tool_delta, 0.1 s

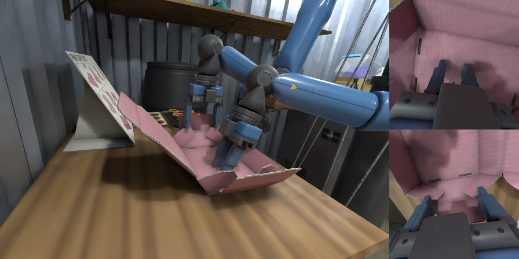R 33 170 558, -3 100 -2, -94 -4 -34, 89. L 86 229 400, -32 94 -13, -34 2 94, 34. Base. Camera 1068, 2 32 95, 100 -7 0

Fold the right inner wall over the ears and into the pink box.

R500502505501500500501 L494499517502498501501 B500500500
